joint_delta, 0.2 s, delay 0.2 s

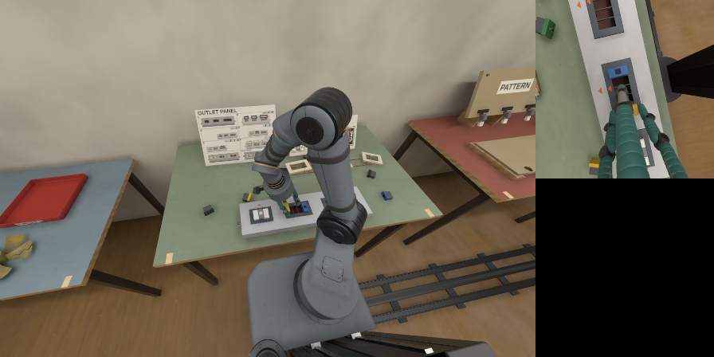R joints 30 -74 19 137 -35 47 111, 379 -3 94, 0 -34 -94, -87 -47 17, 52. Torso joints 753. Base. Camera 14 156 761, 62 -11 -78, -17 -99 0

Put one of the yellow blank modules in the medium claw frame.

R644437486489498492422494 B500500500
